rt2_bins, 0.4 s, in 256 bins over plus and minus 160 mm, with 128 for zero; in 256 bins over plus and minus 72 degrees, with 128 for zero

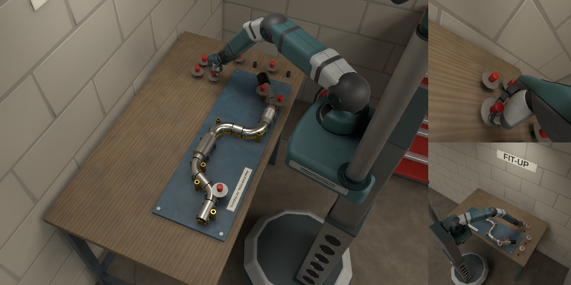R 704 -259 896, 0 0 -100, 92 -39 0, 9, tips 15 29 124, 15 64 126, 7 44 74. Base. Camera -69 853 2162, 34 -49 -80, -82 -57 0

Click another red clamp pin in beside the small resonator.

0 128 128 131 128 128 128 255 129 138 125 129 116 124 128 128 124 128 128 128
